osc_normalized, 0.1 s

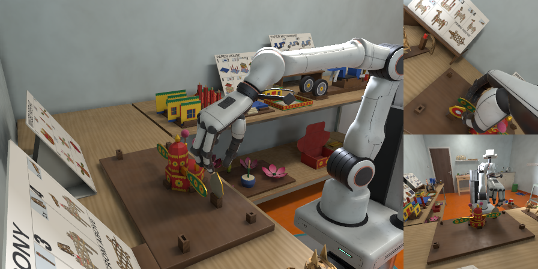R 539 -100 158, 7 -9 -99, 100 -5 7, 34, tips 22 39 176, 33 94 178, 9 95 178, -14 57 94, -31 56 84. Base. Camera 985 511 542, -50 -78 -37, -84 54 0

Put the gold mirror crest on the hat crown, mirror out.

[-0.002, -0.003, -0.028, 0.000, 0.000, 0.000, 0.57, 0.005, 0.028, 0.002, 0.000, -0.025, 0.000, 0.000, -0.031, 0.000, 0.000, 0.000, 0.000, 0.000, 0.000, 0.000, 0.000, 0.000, 0.000]
